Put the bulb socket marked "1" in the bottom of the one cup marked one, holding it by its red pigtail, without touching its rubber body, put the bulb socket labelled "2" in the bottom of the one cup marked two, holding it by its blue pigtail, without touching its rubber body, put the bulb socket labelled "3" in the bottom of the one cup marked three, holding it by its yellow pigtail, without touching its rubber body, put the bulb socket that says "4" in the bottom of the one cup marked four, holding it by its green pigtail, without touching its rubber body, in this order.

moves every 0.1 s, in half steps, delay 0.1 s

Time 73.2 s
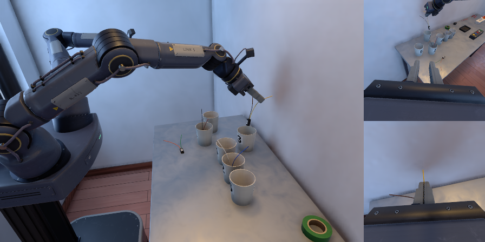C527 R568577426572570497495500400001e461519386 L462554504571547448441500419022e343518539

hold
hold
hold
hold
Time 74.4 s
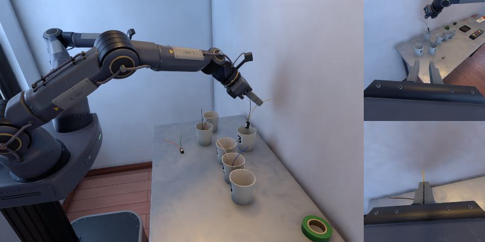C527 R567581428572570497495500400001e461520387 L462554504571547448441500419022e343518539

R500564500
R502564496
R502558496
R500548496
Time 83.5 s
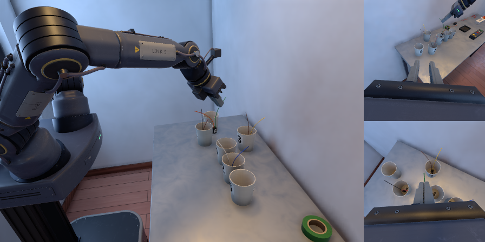C527 R534574418549579537561499420000e450509342 L463554504571547448441500419022e343519539

R530498477505504494500
R515500485504504496500
hold
hold
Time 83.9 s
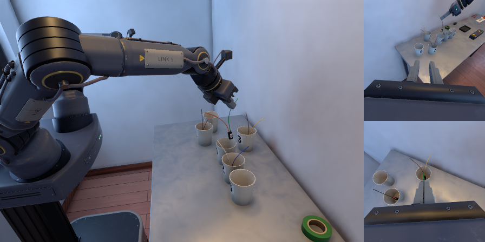C527 R539574413553576538558500419000e451511341 L463554504571547448441500419022e343519539

hold
hold
hold
hold
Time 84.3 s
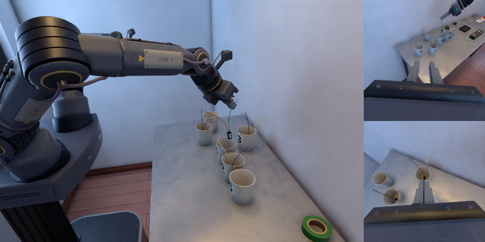C527 R539574413554575538558500419000e451511340 L462554504571547448441500419022e343519539

hold
hold
hold
hold
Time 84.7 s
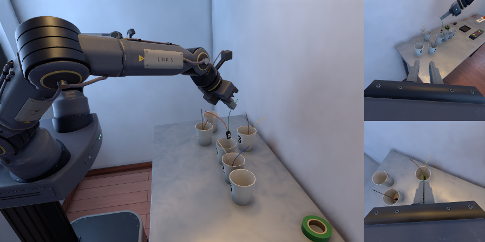C527 R539574413554575538558500419000e451511340 L462554504571547448441500419022e343519539

hold
hold
hold
hold
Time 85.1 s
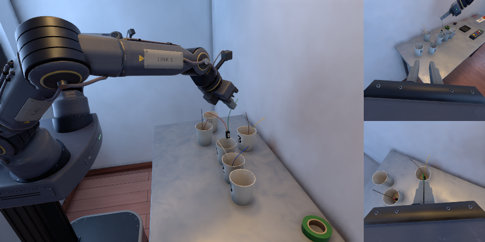C527 R539574413554575538558500419000e451511340 L462554504571547448441500419022e343519539

hold
hold
R498506498
R496518498
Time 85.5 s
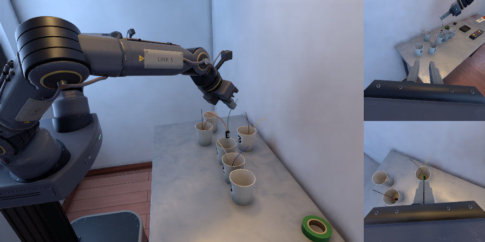C527 R539574413554575538558500419000e451511340 L462554504571547448441500419022e343519539

R496536498
R496550498
R496558498
R496562498
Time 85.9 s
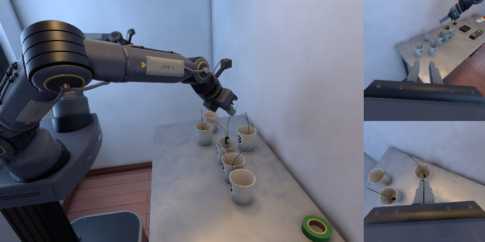C527 R539581413554575538558500418000e452513341 L462554504571547448441500419022e343519539

R498560498
R498554500
R498544500
R496536498
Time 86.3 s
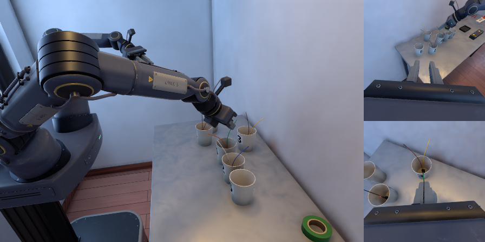C527 R539594413554575538558500419000e455517342 L463554504571547448441500419022e343519539

R498522498
R498512498
hold
R498502498
